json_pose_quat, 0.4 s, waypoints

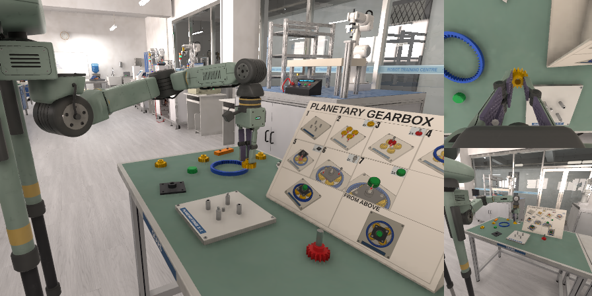R 695 -190 101, 0 -1 -100, -3 -100 1, 20. Base. Camera 232 -858 354, 47 84 -27, 87 -49 0
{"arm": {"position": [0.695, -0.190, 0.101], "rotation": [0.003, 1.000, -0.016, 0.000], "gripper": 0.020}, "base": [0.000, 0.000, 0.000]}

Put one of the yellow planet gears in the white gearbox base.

{"arm": {"position": [0.598, -0.258, 0.113], "rotation": [0.001, 0.998, -0.070, 0.000], "gripper": 0.012}}
